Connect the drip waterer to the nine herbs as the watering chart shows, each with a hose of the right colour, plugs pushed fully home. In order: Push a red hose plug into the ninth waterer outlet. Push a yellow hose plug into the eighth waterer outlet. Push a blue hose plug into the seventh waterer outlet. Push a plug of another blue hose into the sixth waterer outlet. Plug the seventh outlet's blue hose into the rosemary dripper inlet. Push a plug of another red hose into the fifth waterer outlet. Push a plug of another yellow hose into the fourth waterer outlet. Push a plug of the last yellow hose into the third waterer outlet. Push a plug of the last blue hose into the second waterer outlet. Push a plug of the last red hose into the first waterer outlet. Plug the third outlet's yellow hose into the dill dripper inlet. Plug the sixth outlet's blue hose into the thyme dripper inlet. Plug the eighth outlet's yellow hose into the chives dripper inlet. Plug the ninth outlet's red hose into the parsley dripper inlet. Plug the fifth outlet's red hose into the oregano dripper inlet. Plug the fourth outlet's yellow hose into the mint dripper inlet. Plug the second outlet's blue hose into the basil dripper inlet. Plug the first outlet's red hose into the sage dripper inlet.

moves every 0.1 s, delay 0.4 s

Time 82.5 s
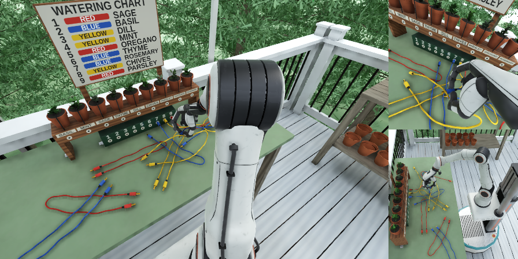C544 R488658404482595475445511582000t521552654i537575655m509564589r485561579l468560572e520539306 E467544

R486500504503514500500
R489499503503510500500
R491500502502509500500
R492501502502508501500
R492501502502508501500
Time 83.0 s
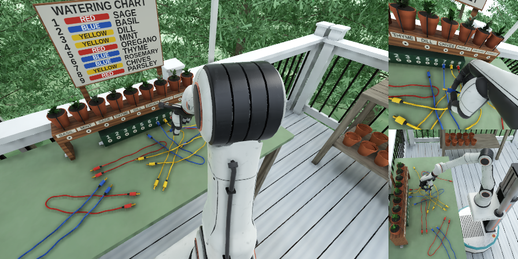C544 R476657408474596488488509599000t521552655i526578657m509564589r485561579l468560572e516536298 E467544

R492501501502509501500
R493501501502509500500i504484490m500500499
R494502502502508500500t506519490i504483489
R493502501501507501500
R494502501501507501500i504483490
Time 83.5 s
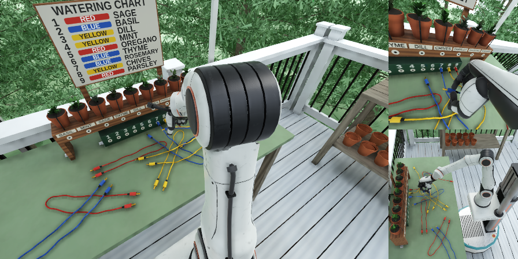C544 R471658410472596497506505600000t521552655i526578657m509564589r485561579l468560572e515536297 E467544

R494502501502508501500t505514493i503487493l501500499
R494502501502508501500t504512495i502489495r500501499
R493502502502508500500t504511495i502490495
R492504503503510500500i501491495
R491506503504512501500t504513494i502489494
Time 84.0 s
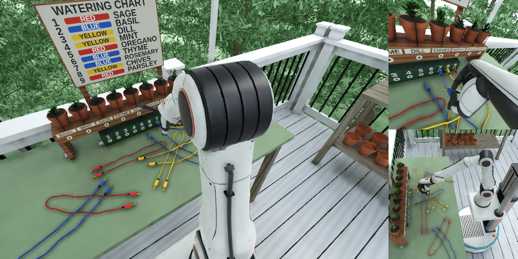C544 R467659412471596504520503598000t521552655i526578657m509564588r485561579l468560572e512536298 E467544

R490506502505513501500t504515493i503487492
R488508503506515501500t504516492i503485491l500500501
R486513504507520500500t505518491i503484490
R484517505509523500500t505520490i504482489
R482518506510525499500
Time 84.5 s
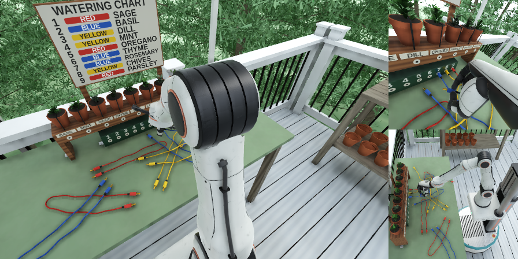C544 R463661413471595512535499594000t522552655i526579657m509564588r486562579l469560572e509537300 E467544

R483519509509523498500
R482523514508519498500
R486522515506513499500
R493513508503507499500
hold
